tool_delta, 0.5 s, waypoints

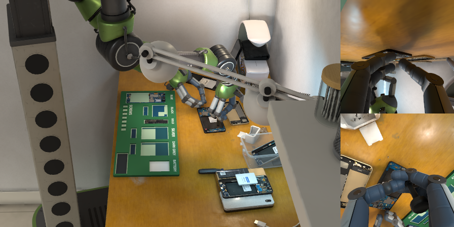R 171 1009 1371, -14 98 -11, -71 -17 -69, 0, tips 0 4 125, 12 -1 128, -12 4 128. L 110 1027 1499, 65 57 -51, 65 -7 75, 4, tips 0 11 146, 12 -10 146, -12 -10 147. Base. Camera 1054, 0 58 81, 100 0 0

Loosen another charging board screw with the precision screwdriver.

R500500502t500514487i500486490m500489493 L502500501500500500502t500501500i500498502m500500500 B500500500
